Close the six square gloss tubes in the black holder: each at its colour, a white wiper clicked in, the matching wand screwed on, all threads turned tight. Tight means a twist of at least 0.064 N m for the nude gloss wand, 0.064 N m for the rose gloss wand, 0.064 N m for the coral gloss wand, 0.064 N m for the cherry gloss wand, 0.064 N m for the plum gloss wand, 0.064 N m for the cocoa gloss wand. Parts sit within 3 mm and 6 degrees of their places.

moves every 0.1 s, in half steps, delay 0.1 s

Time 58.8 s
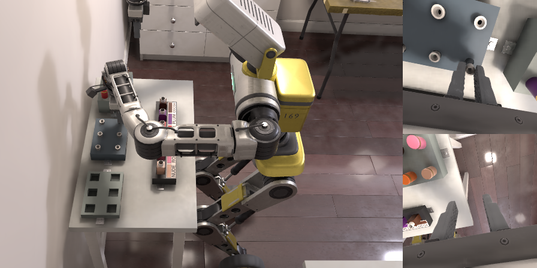C550 R464745569500600500498500600040e527695603 L456778493500600500497500600015e486724428

L585454552
L591468556e501480538
L591476556e503480542
L583486552
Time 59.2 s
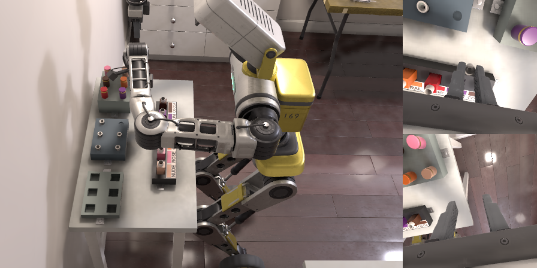C550 R464745569500600500498500600040e527695603 L471769502500600500497500600015e486720433

L567496544
L549504531
L530512519
L514512508
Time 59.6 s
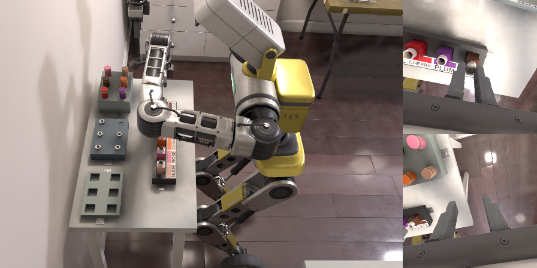C550 R464745569500600500498500600040e527696603 L487766513500600500497500600015e487718442

hold
hold
hold
L500508500
L502516500
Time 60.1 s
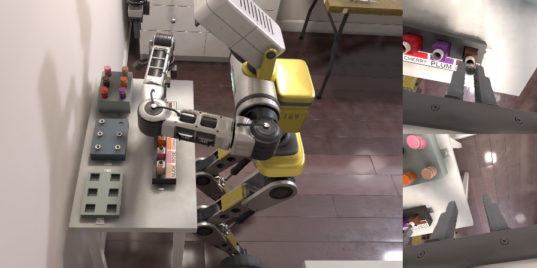C550 R464745569500600500498500600040e527696603 L490768514500600500497500600015e487719443

L502518500
L500518500
L500518500
L500522500
